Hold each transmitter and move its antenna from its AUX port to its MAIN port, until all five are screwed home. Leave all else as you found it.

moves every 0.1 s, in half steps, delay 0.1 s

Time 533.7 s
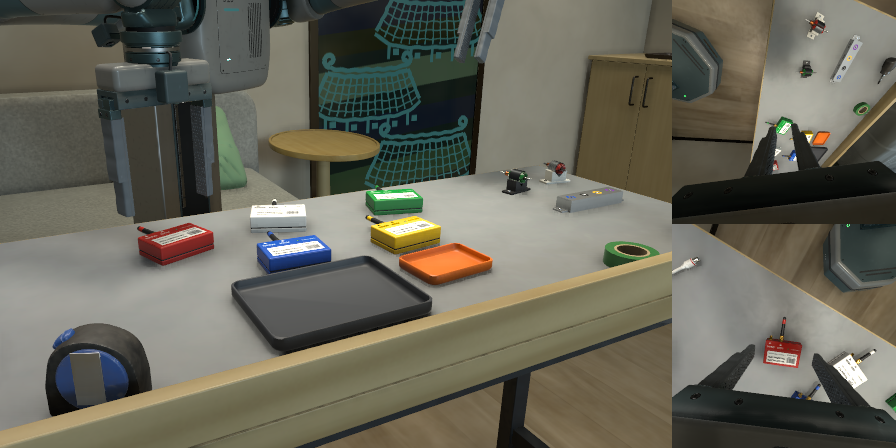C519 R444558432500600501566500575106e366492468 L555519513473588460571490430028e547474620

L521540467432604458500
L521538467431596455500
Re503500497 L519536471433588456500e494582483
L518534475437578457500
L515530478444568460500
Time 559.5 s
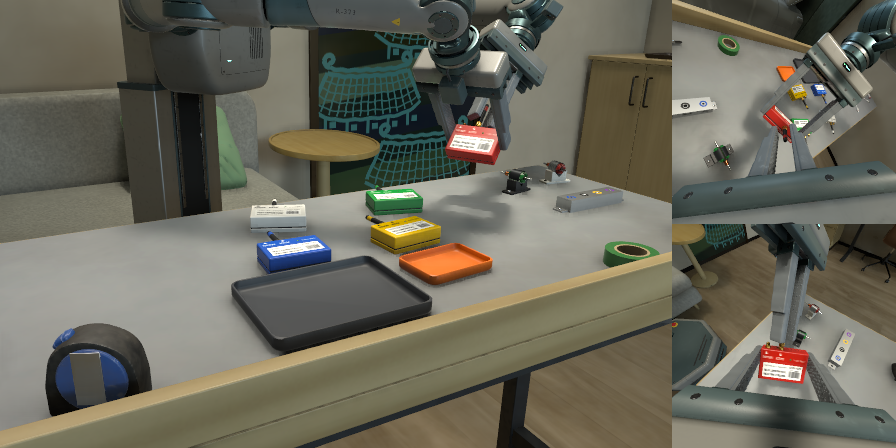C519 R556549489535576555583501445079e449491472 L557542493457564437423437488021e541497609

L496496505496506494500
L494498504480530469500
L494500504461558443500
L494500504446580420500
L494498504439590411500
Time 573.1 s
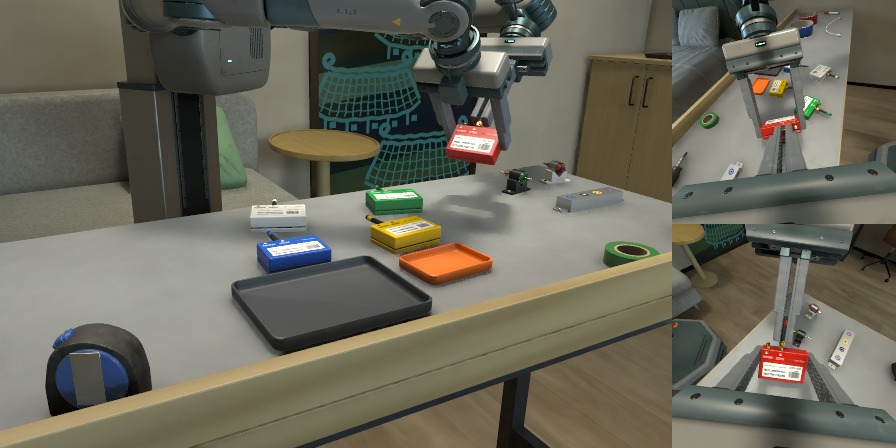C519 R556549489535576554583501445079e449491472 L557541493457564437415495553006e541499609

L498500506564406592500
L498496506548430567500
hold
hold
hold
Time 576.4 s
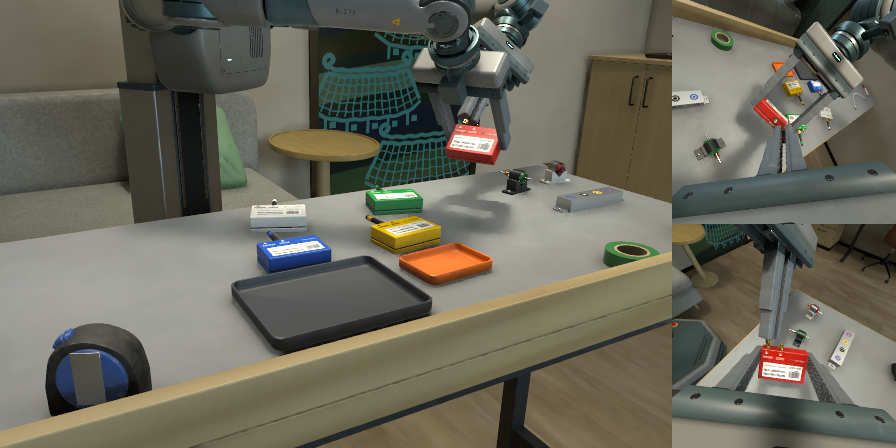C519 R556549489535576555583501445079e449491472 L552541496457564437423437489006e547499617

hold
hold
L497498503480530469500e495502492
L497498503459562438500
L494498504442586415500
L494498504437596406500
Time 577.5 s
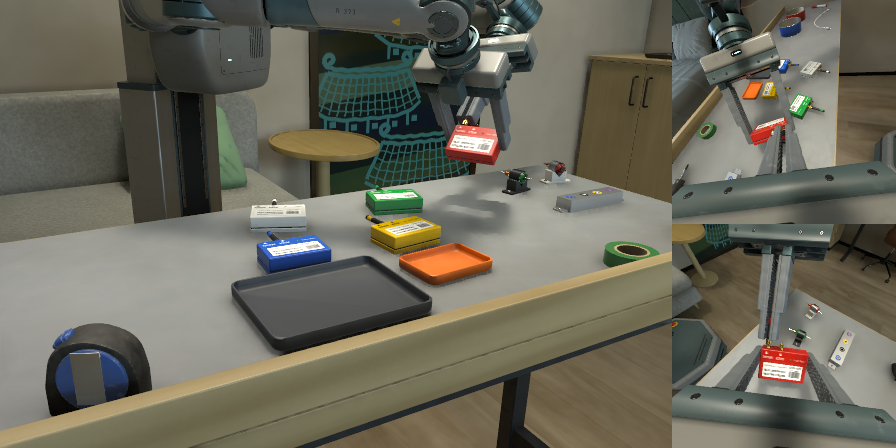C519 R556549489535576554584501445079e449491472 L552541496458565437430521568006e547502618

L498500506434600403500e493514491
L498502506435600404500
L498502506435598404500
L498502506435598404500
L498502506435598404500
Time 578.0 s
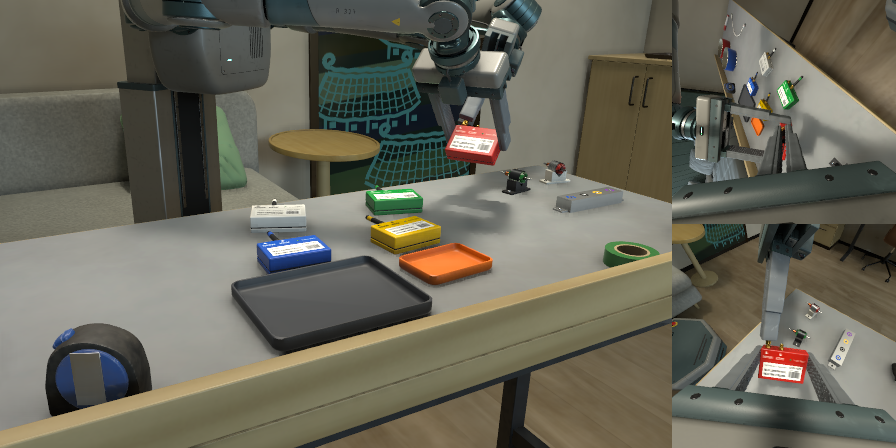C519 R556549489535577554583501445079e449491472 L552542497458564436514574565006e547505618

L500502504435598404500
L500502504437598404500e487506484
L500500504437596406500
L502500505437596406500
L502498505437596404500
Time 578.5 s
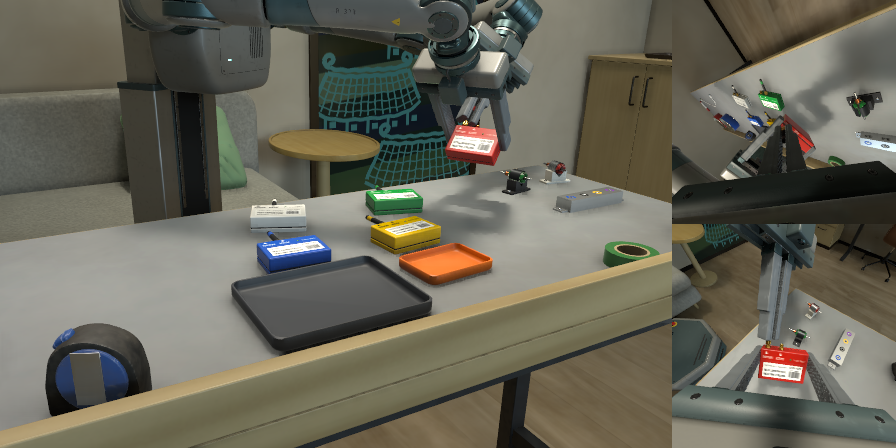C519 R556549489535577554583501445079e449491472 L552542497457564436584555498006e546508618

L503498503437596404500
L503498503435596404500
L503496503435598404500e488496481
L503496503435598404500
L501496503435596404500
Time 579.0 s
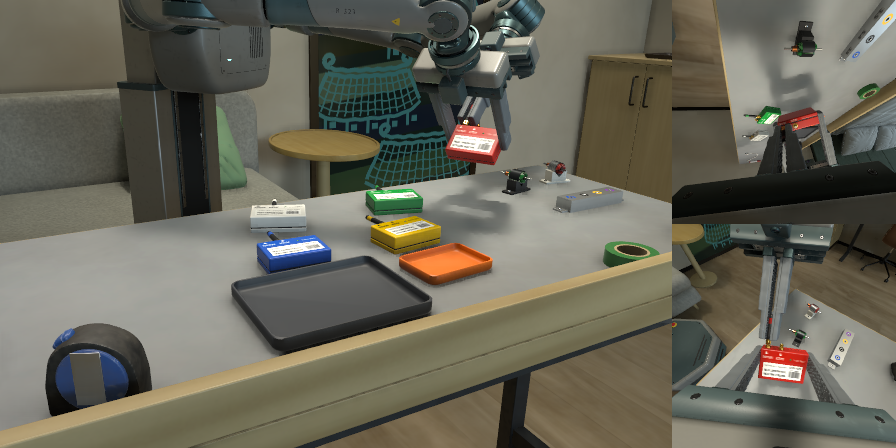C519 R556549489535576554583501444079e449491472 L552542496456564437572483433006e544509616

L501494503435596404500
L500496504435596404500e495498492
L499494504434598403500
L499494504436594408500
L499496504453570431500
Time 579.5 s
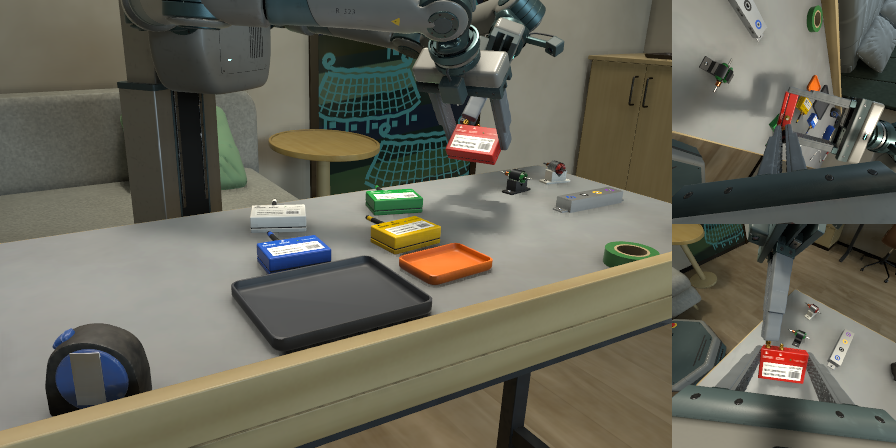C519 R556548489535576554583501444079e449491472 L553542496457565437491427432006e544509615

hold
hold
hold
hold
hold
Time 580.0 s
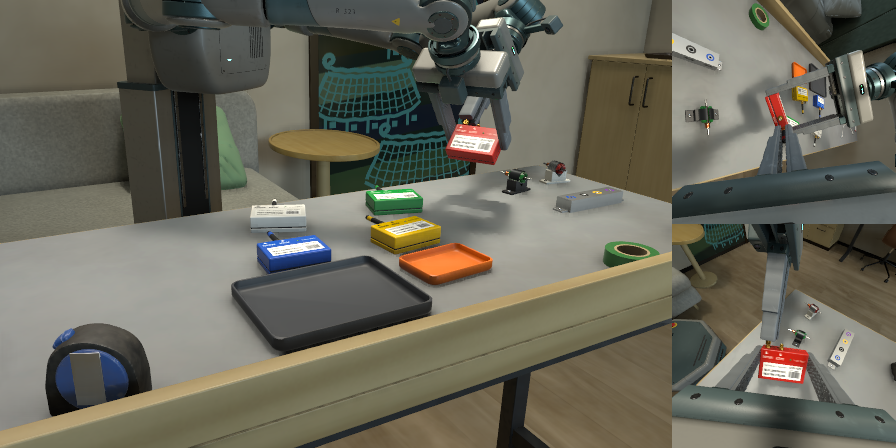C519 R556549489535576554583501444079e449491472 L552541496457565437451425456006e543510614

L500496504500500500515
hold
hold
hold
L497496503502494505500
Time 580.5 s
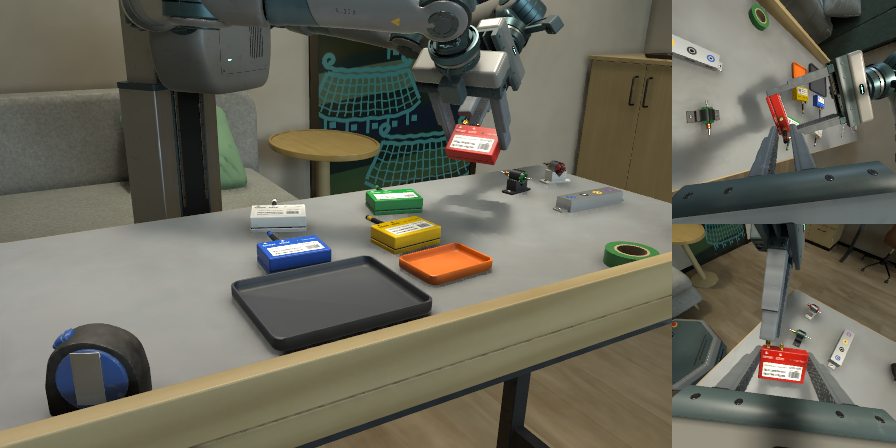C519 R556549489535576555583501445079e449491472 L553541496457565437451425456021e543510614

L496498505519470528500
L493500506537442556500
L495500507553420577500e501496503
L496498505559410588500e501490503
L496496505562406591500
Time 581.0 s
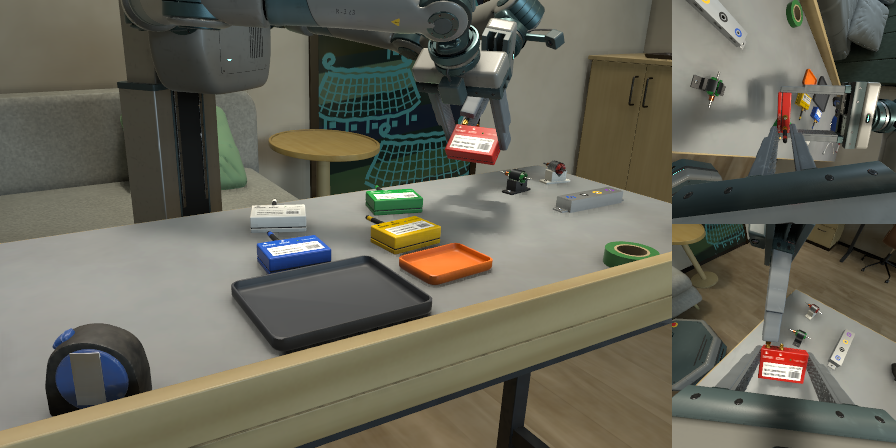C519 R556549489535576555583501445079e449491472 L552542496457564437490427432021e544510615

L497498503563404594500
L497498503563404594500
L499498504563404594500
L499498504563404594500
L499496504563404594500e498486495
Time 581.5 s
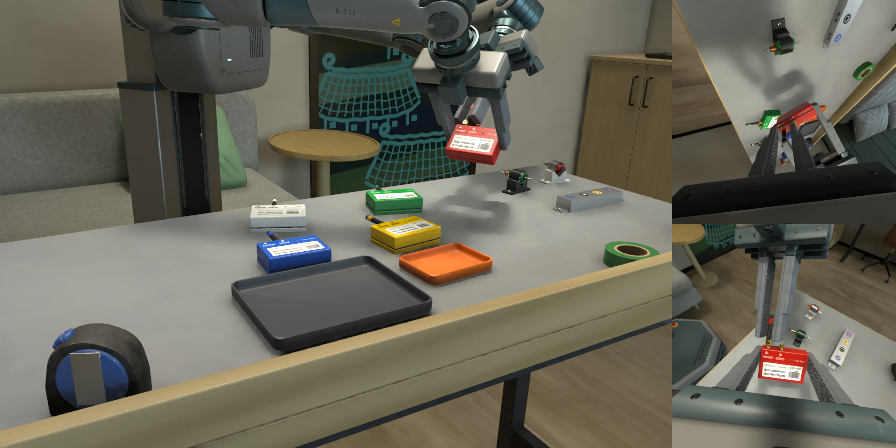C519 R556549489535576555583501445079e449491472 L552542496457565437570480432021e545509616

L496496505563404594500
L499496504563404594500
L499496504563404594500
L499498504563404594500
L499498504563404596500
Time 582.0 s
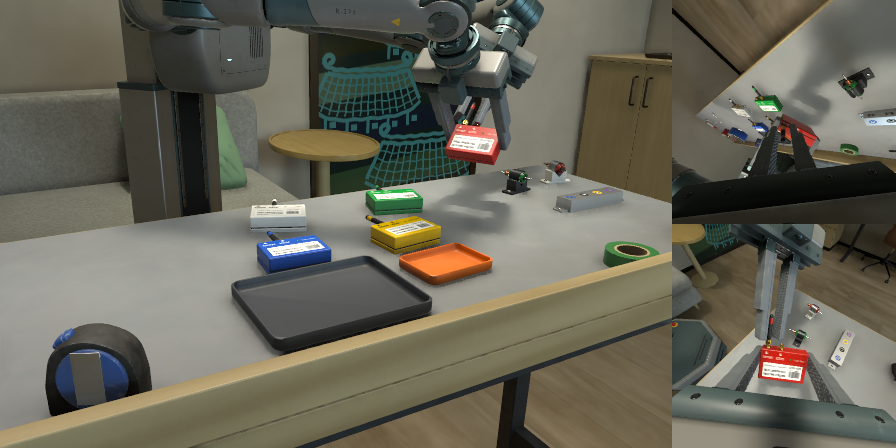C519 R556549489535576555583501445079e449491472 L552542496457565437585552495021e545507617

L498498506563404596500e500486496
L498498506563404596500
L498496506563404594500
L499496504563404594500
L497496503563404594500
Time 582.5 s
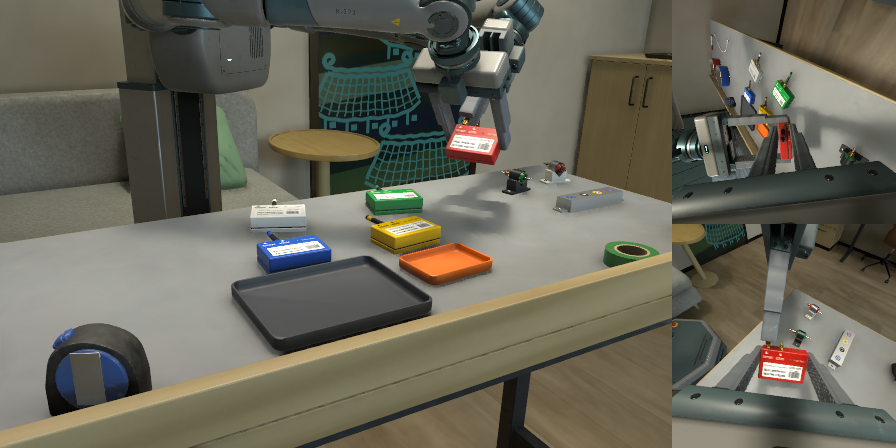C519 R556549489535576555583501445079e449491472 L552542497457564437520575563021e546505617

L497498503563404596500
L497498503563402596500
L499498504565402596500e496488492
L499496504565404596500
L499496504565404596500
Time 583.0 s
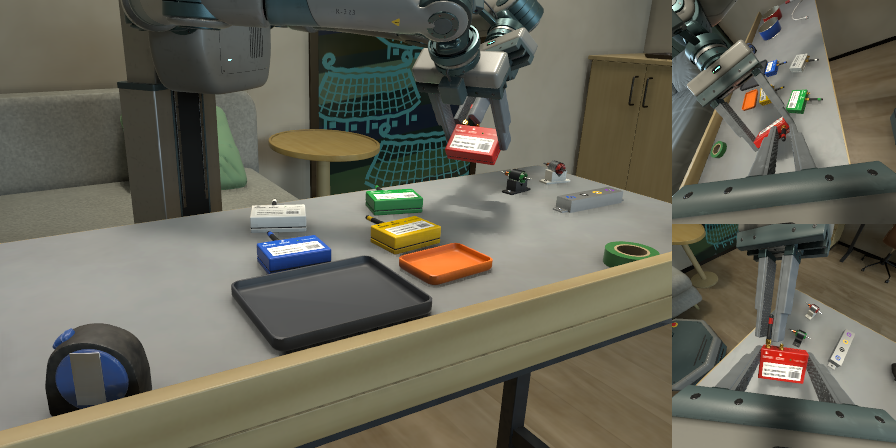C519 R556549489535576555583501445079e449491472 L552542496457564437435526571021e547504618

L497496503565404595500
L499498504565402595500e497480497
L497496503562406591500
L498498506551422574500
L498496506536444554478
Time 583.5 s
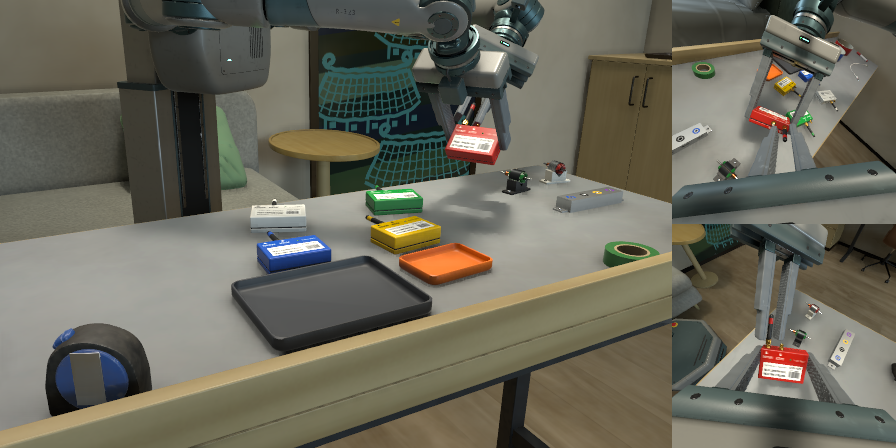C519 R556549489535576555583501445079e449491472 L552542496457565437412453512021e547500618

L499498504520466531500
hold
L500498504504494506500
L500498504499504497500
L499498504481530472500
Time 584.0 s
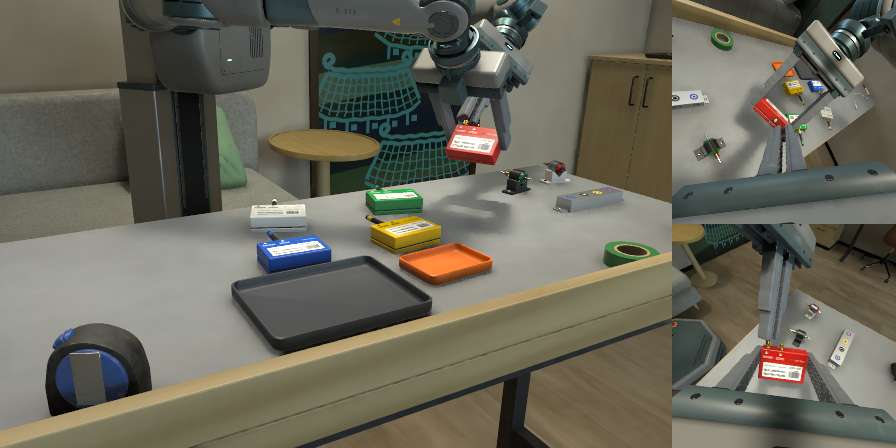C519 R556549489535576554583501445079e449491472 L552542496457565437423438489006e547499618

L499498504459558442500
L499498504443582417500
L499498504436594408500
L499498504435598404500e491512490
L499498504434598403500
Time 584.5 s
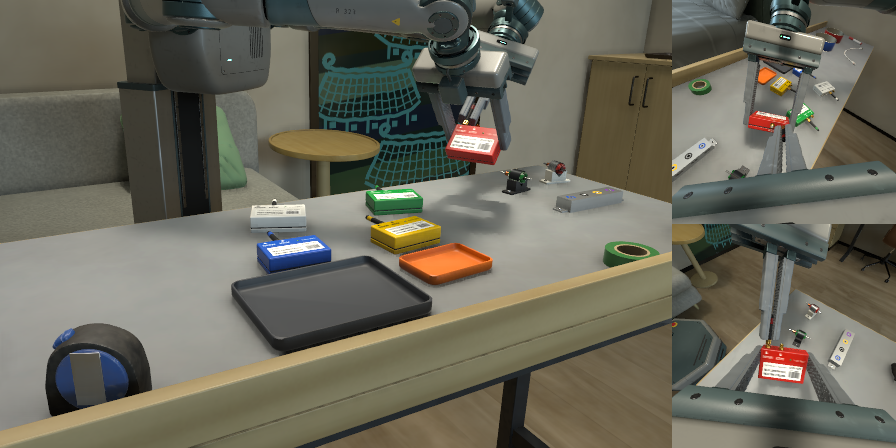C519 R556549489535576554583501445079e449491472 L552542497457565437411480540006e547501618

L499498504434598403500
L499496504434600403500
L499496504434600403500
L499498504435600404500
L499498504435598404500e492508488
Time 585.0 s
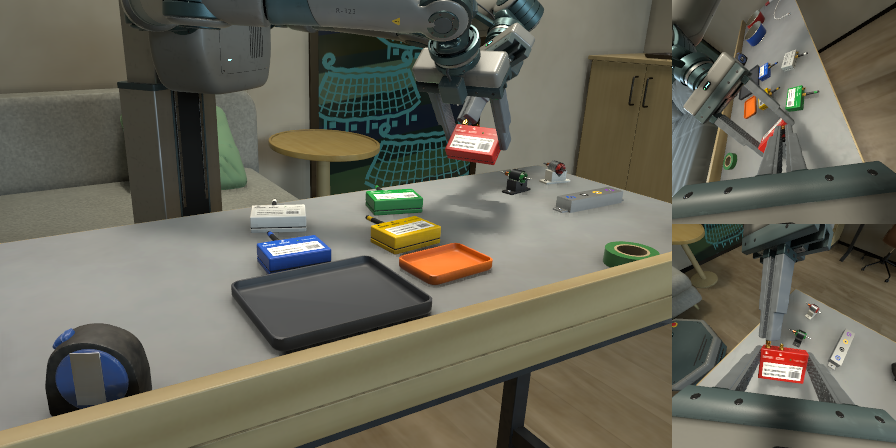C519 R556549489535576554583501445079e449491472 L552542496457564437466554577006e546504617

L498498506435598404500
L498498506434598403500
L498498506434600403500
L499498504435600404500
L499498504435598404500e490504486
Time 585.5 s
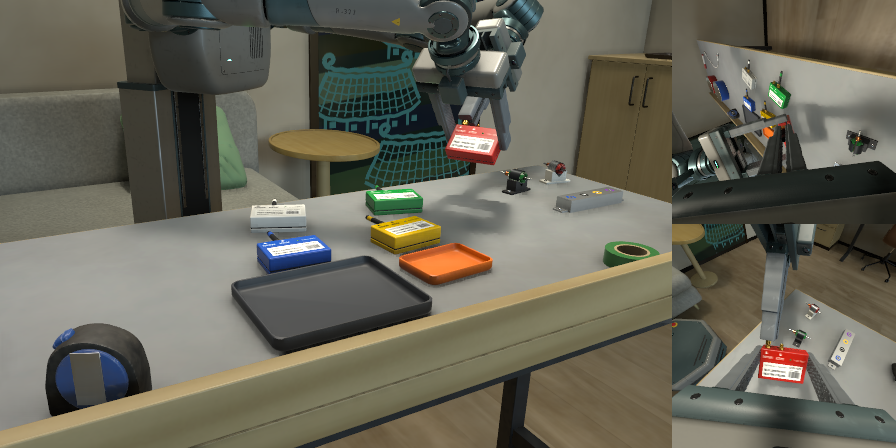C519 R556549489535576554583501445079e449491472 L552542496457564436555574538006e546506617

L499498504435598404500
L498498506435598404500
L498498506435598404500
L498498506435598404500
L498498506435598404500
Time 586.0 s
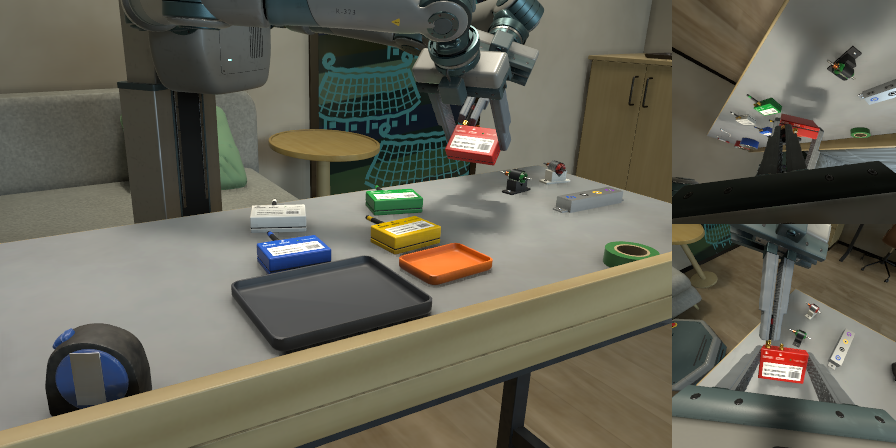C519 R556549489535576554583501445079e449491472 L552542496457564437590522461006e545508616

L499498504435598404500e492498488
L499498504435598404500
L500498504434598403500
L500498504434598403500
L500498504434598403500
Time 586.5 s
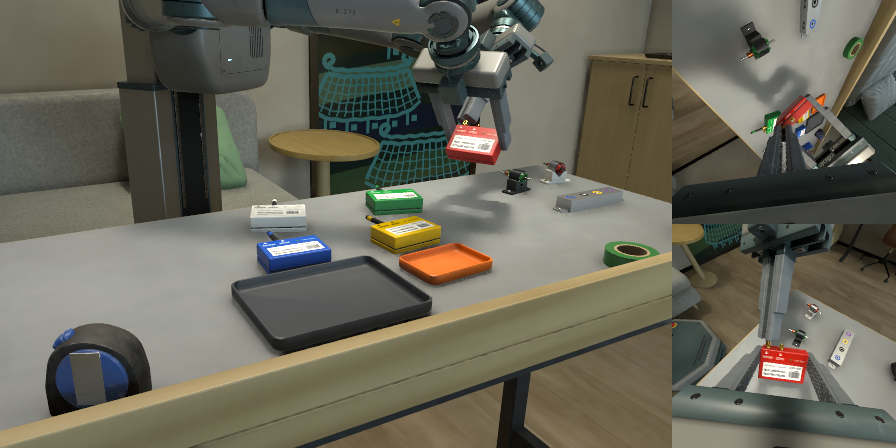C519 R556549489535576554583501444079e449491472 L552542496457564437536448423006e545509616

L500498504435596404500
L499498504439592407500
L499498504455568432500
hold
L500498504487516482500
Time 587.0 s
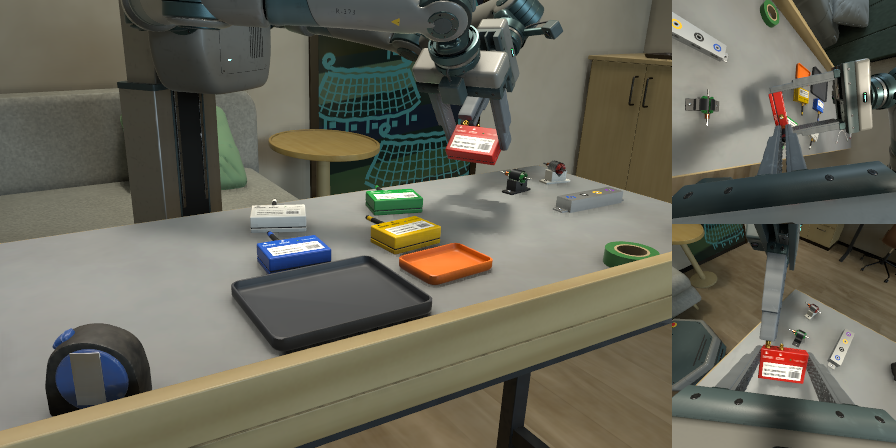C519 R556549489535576554583501445079e449491472 L552542496457565437457424452006e544511615

hold
hold
hold
L500496504500500500515
Le498486493
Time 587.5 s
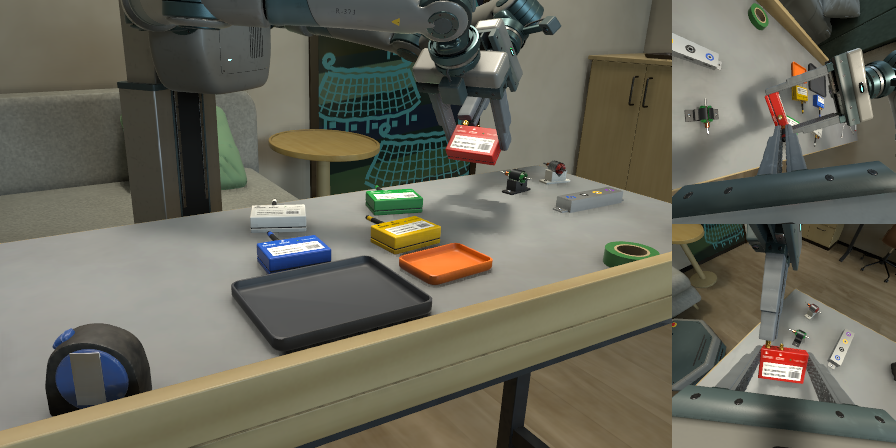C519 R556549489535576554583501445079e449491472 L552542496457564437451424457007e544511615

hold
L497496503
L497496503502494505500
L497496503519470528500
L497496503539442555500
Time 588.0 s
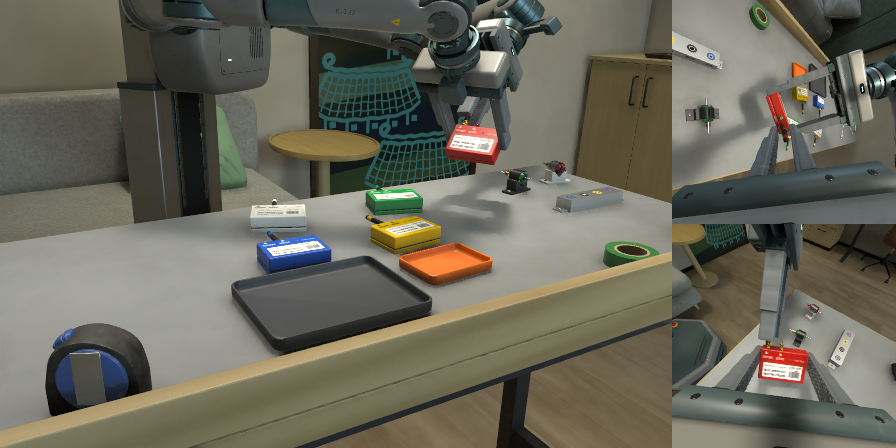C519 R556549489535576555583501445079e449491472 L552542496457564437453424455021e544510616

L497498503553420577500
L497498503559410588500
L499498504562406591500
L499496504563406594500e494488493
L497496503563404594500
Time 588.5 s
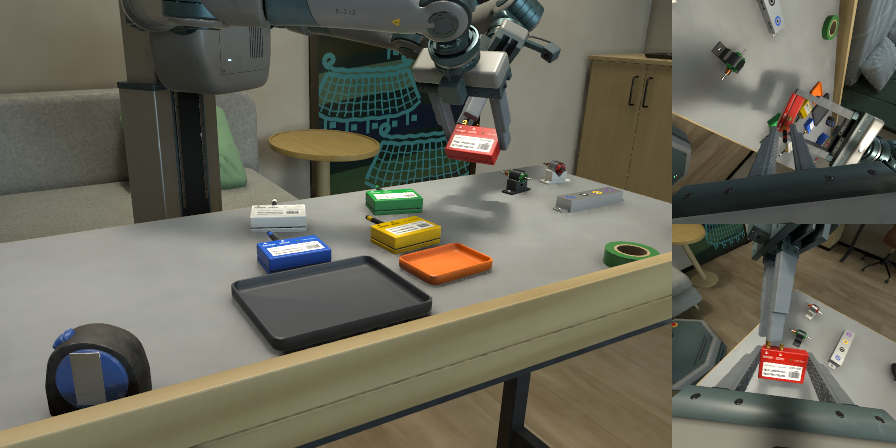C519 R556549489535576555583501445079e449491472 L552542496457565437526442423021e544510616

L499496504563404594500
L499498504563404594500
L499498504563404594500e496490492
L497498503563404594500
L496496505563404594500
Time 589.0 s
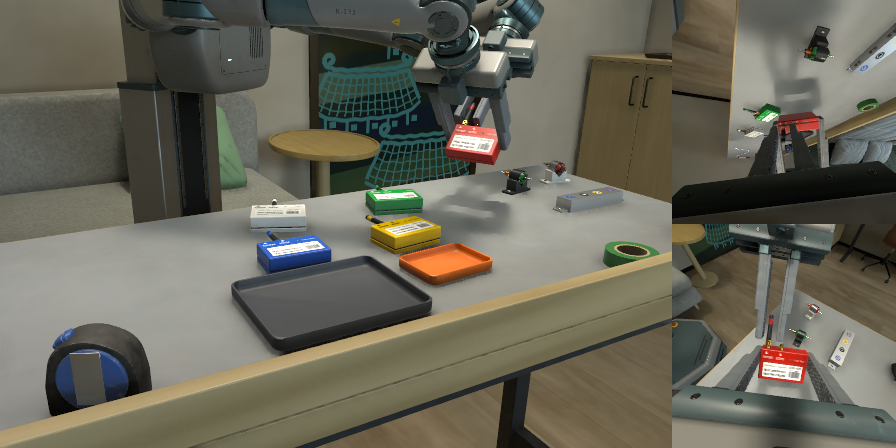C519 R556549489535576555583501445079e449491472 L552542496457565437587511452021e545509616

L498496506563404594500
L499496504563404596500e498486495
L499496504563404596500
L499498504563404594500
L498498506565404595500
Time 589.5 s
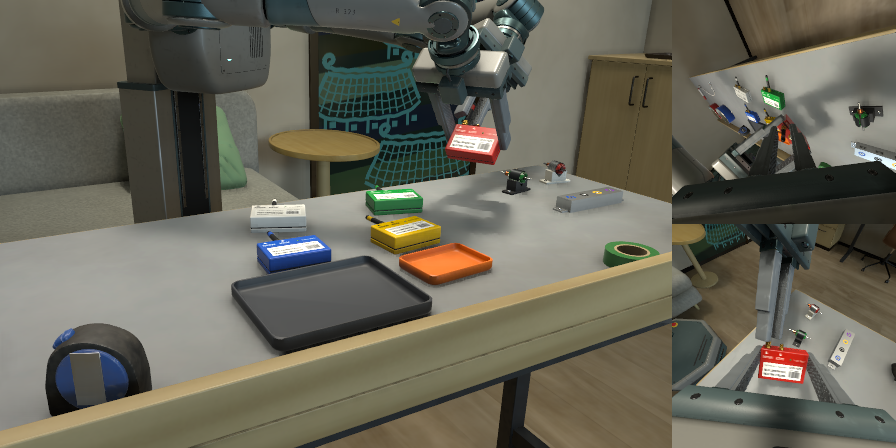C519 R556549489535576555583501445079e449491472 L552542496457564437566570526021e545507617

L499498504565402595500
L499498504565402595500
L499498504563402594500e500488496
L499496504563402596500
L498496506563402596500
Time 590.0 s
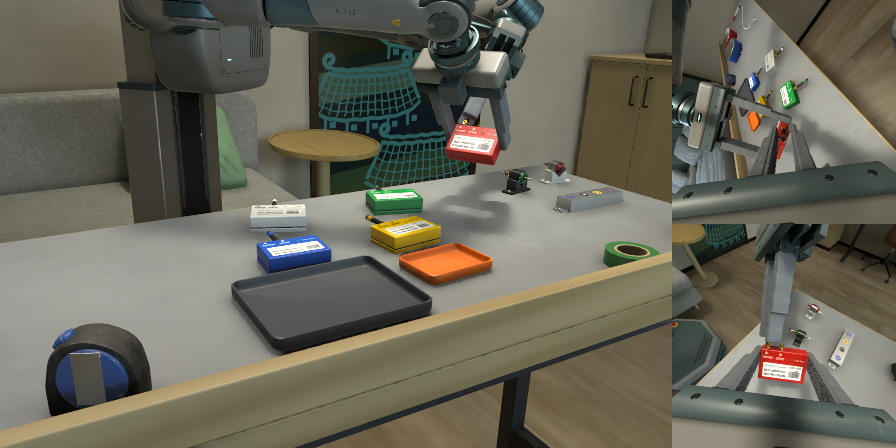C519 R556549489535576555583501445079e449491472 L552542496457565437483562576021e546505617

L496496505563404596500
L497498503563404594500e495486490
L497496503563404594500
L499496504565402595500
L499496504565402596500
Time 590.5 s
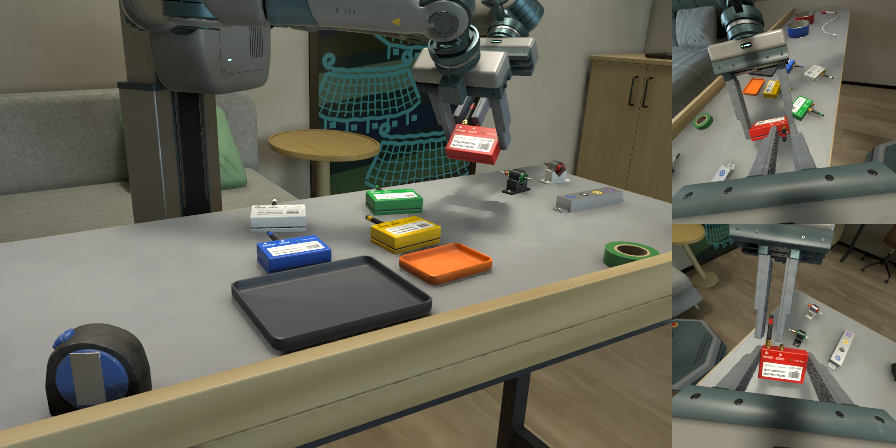C519 R556549489535576555583501445079e449491472 L552542496457565437415496553021e547502617

L499496504561406593500e496484494
L499498504549422574500
L499498504536444554478
L499496504520468531500
hold
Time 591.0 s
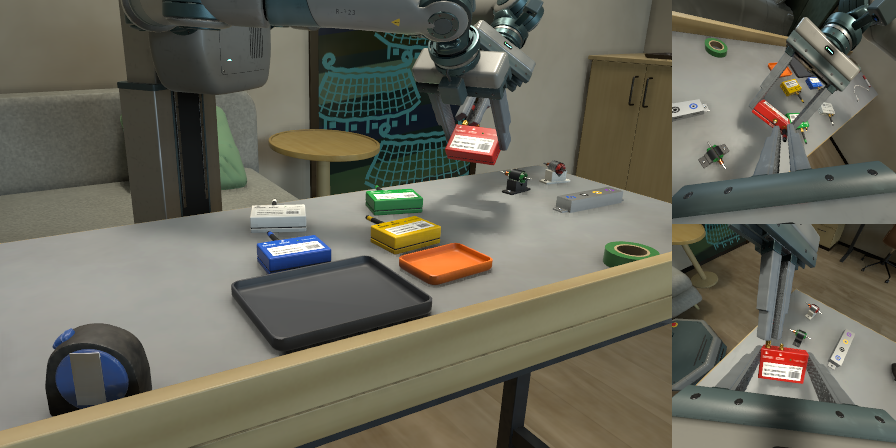C519 R556549489535576554583501445079e449491472 L552542496457564437420441494007e547499618

L499498504504494506500
L499498504499502497500
L499498504481528472500
L499498504460558440500
L499498504445582418500
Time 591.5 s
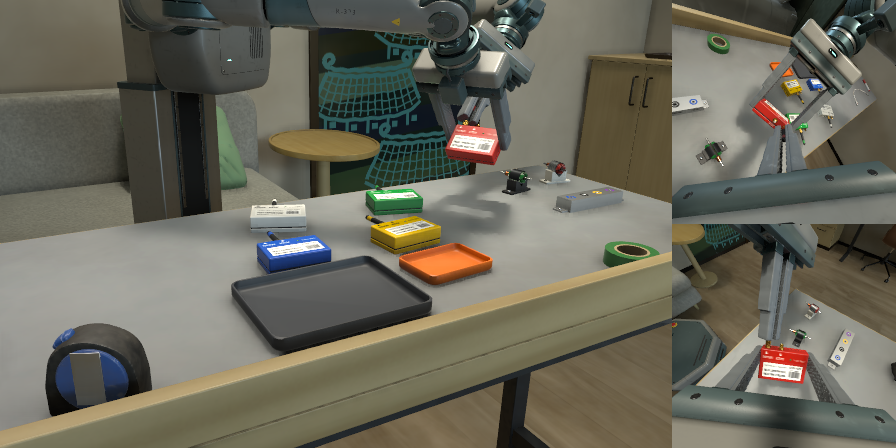C519 R556549489535576554583501445079e449491472 L552542496457565437418443498006e547499618

L499498504438594409500
L499498504435598405500
L499498504434598403500e494514487
L499498504434600403500
L499498504434600403500
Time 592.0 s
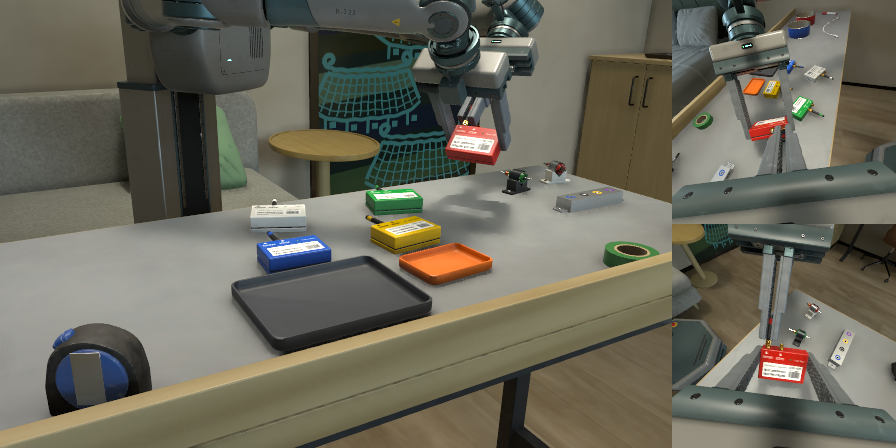C519 R556549489535576554583501445079e449491472 L552542496457564437423511563006e547503617

L499498504434598403500
L499498504434598403500
L499498504435598404500e491506490
L499498504435598404500
L499498504435598404500
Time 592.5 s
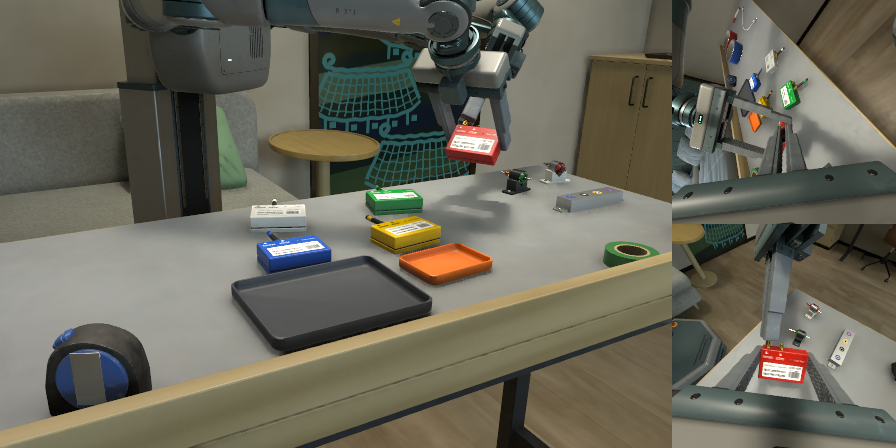C519 R556549489535576554583501445079e449491472 L552542496457564437502571571006e546505617

L499498504434600403500
L499498504434600403500
L499498504434598403500
L498498506435598404500e492506488
L498498506435598404500
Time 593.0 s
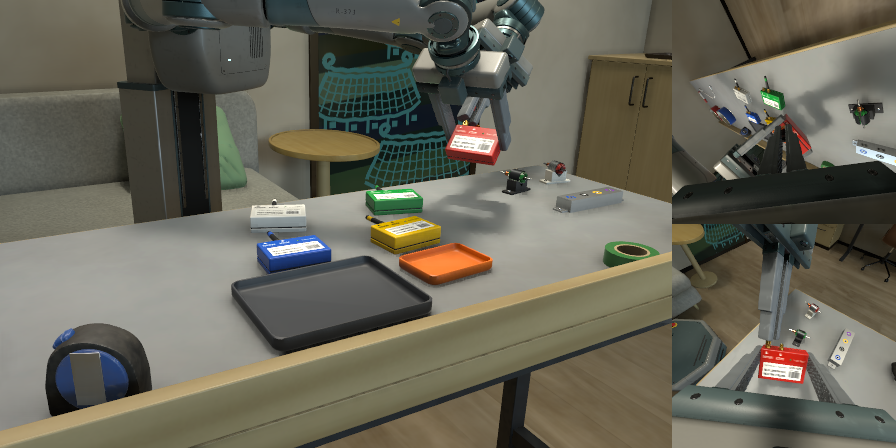C519 R556549489535576554583501444079e449491472 L552542496457564437579561508006e545507616

L499498504435598404500
L499498504434598403500
L499498504434598403500e494502487
L499498504434598403500
L499498504435598404500
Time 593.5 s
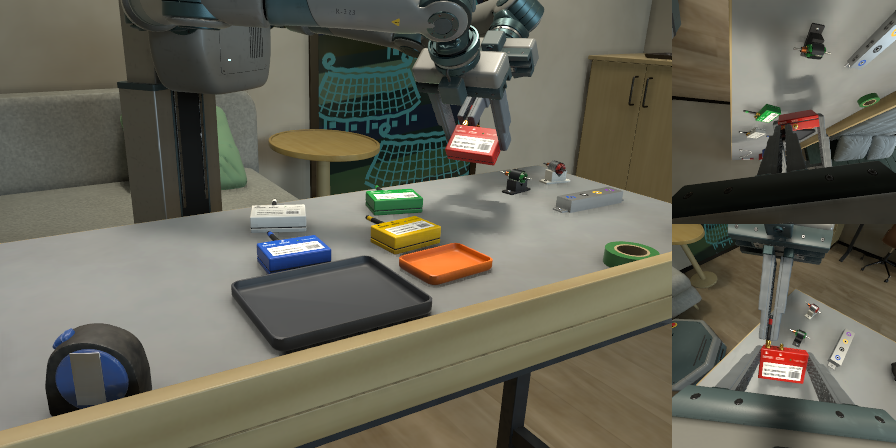C519 R556549489535576554583501445079e449491472 L552542496457564437578491438006e545509616

L499498504435598404500
L499498504435598404500
L499498504434598403500
L499498504434598403500e495500492
L498498506438592409500
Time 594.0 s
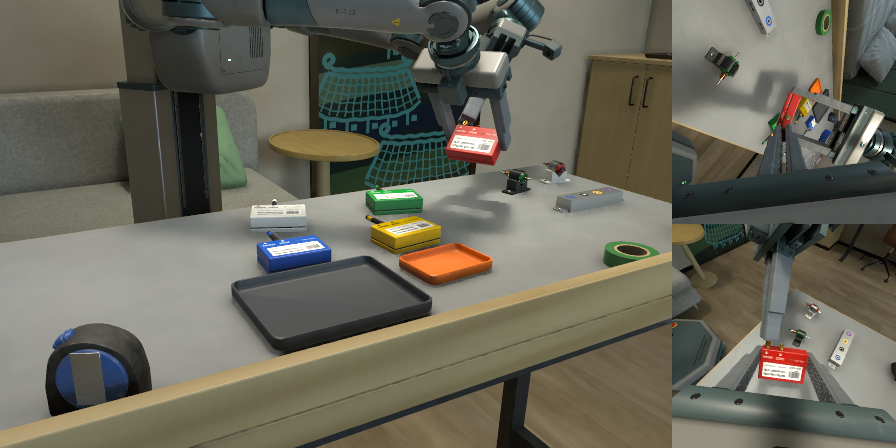C519 R556549489535576554583501445079e449491472 L552542496457564437500430429006e544510615

L498496506455568432500
hold
hold
L499498504496506494500
hold
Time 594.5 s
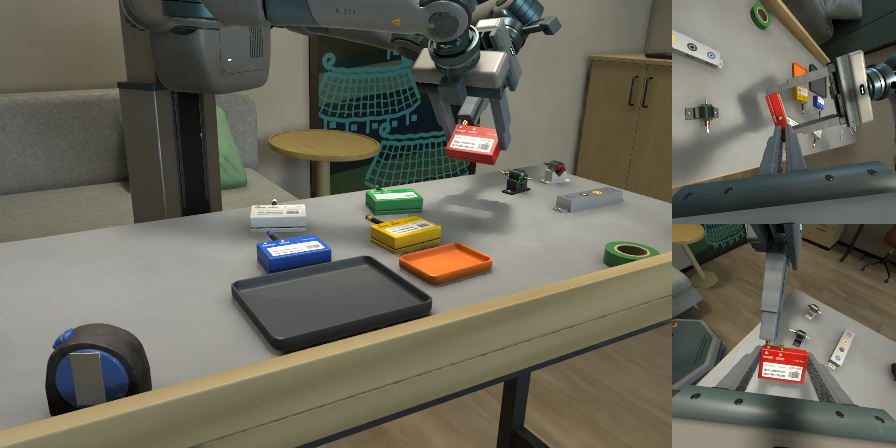C519 R556549489535576554583501445079e449491472 L552542496457565437452424455006e544511616

hold
hold
L499498504500500500515
hold
L499496504
hold
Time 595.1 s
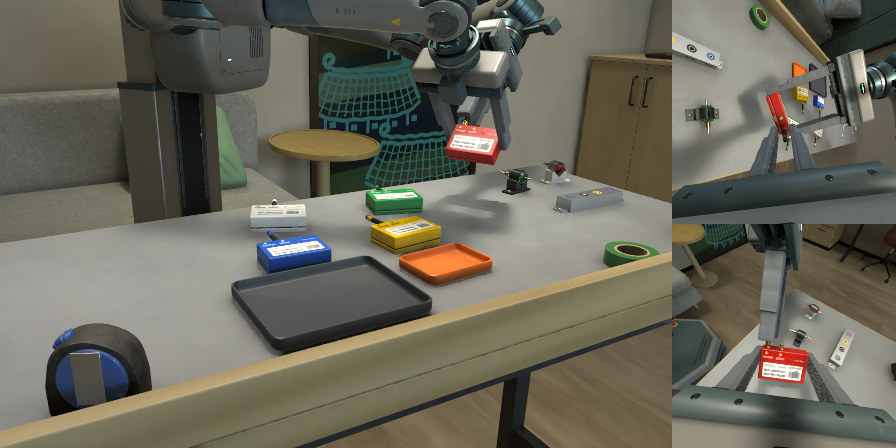C519 R556548489535576555583501445079e449491472 L552542496457564437451424456021e544511615

L499496504503496503500
L499496504519472528500
L497498503537444554500
L497498503553420577500
L497498503559410588500e498492495
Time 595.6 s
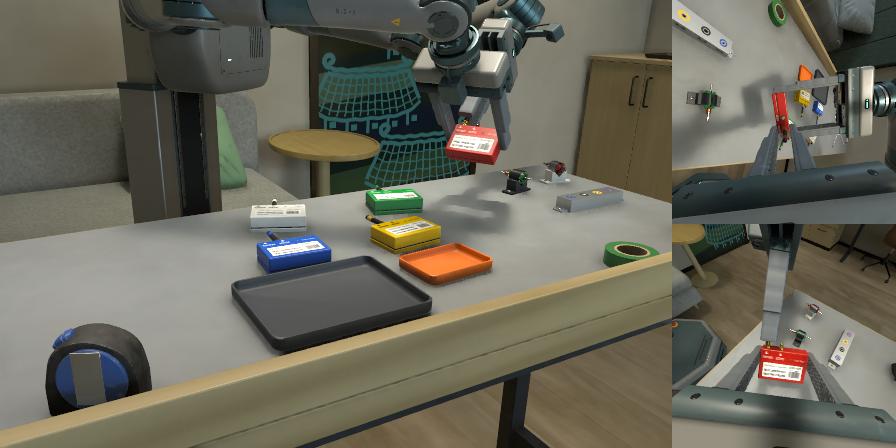C519 R556549489535576555583501445079e449491472 L552542496457565437473424440021e544510615

L499498504562406591500
L499496504561404593500
L499496504563404594500
L499496504563404594500
L499498504563404594500e498486493
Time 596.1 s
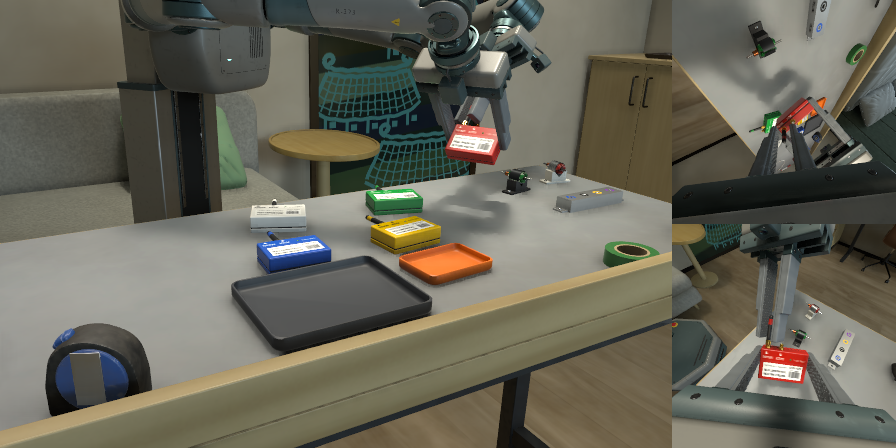C519 R556549489535576555583501445079e449491472 L552542496457564437558465426021e544510616

L497498503563404594500
L498498506563404594500
L498496506563404594500
L499496504563404594500
L499496504563404594500
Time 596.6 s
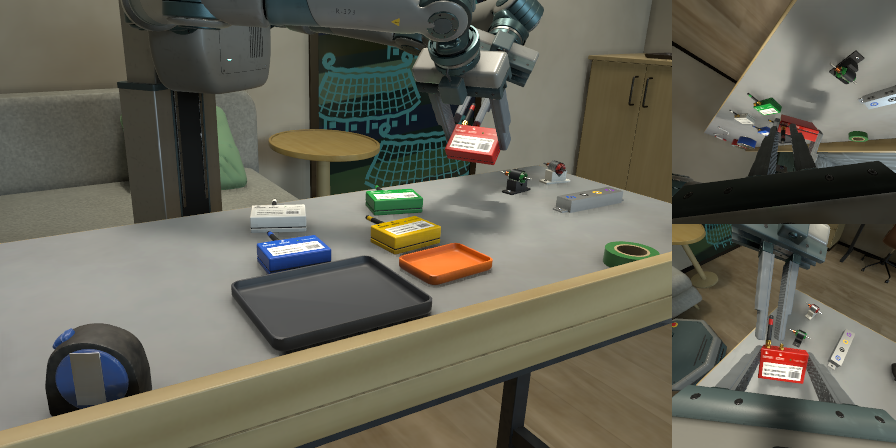C519 R556549489535576555583501445079e449491472 L552542496457565437590539480021e545508616

L497498503563404594500e498484493
L497498503563404594500
L498498506563404594500
L498496506563404596500
L499496504563404596500
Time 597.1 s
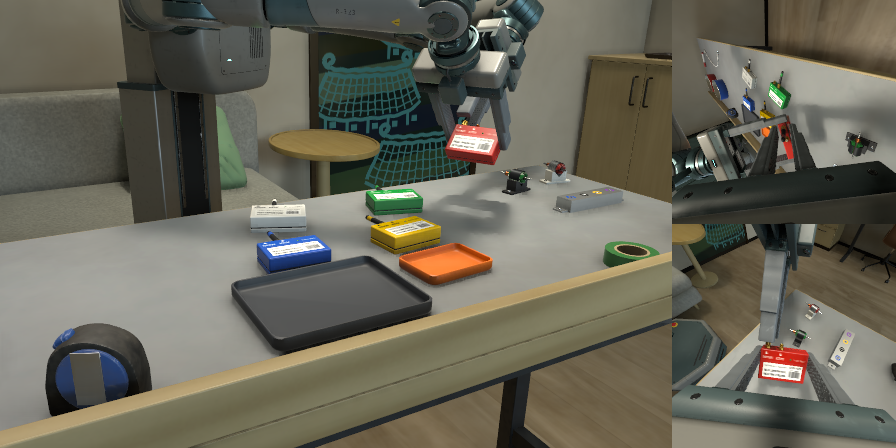C519 R556549489535576555583501445079e449491472 L552542496457565437538576553021e546506617

L499496504563402596500
L499498504565402595500
L498498506565402595500e498486493
L499498504565404595500
L499496504563402596500
